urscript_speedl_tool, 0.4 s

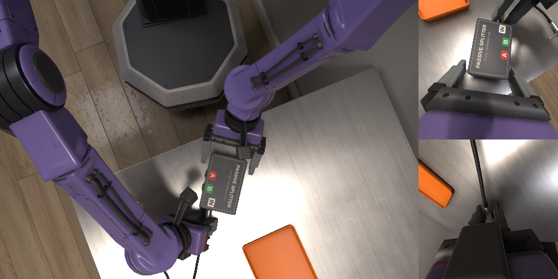R -9 873 -126, 43 90 9, -89 41 21, 26. L 40 862 7, -15 77 -62, -97 0 24, 94. Camera 897, 0 100 6, 100 0 0

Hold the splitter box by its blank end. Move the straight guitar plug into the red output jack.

speedl(in_tool([0.000, 0.000, 0.000, 0.00, 0.00, 0.00]), a=5) # right
rq_move(185) # right
speedl(in_tool([-0.001, 0.000, 0.001, 0.00, 0.00, 0.00]), a=5) # left
rq_move(109) # left
